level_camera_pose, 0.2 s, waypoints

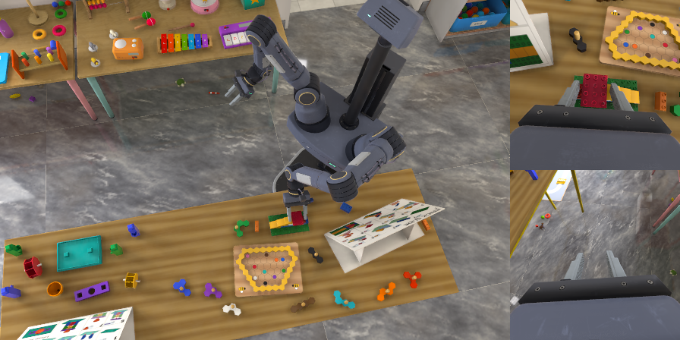R -76 1634 1094, -66 68 -32, -44 0 90, 42. L 231 1739 549, 10 76 -64, -99 0 -15, 58. Base. Camera 2579, 2 91 41, 100 -2 0
R481908524434568468456500590042 L558935387510576436401500485058 B500500500

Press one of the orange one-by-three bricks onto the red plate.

hold
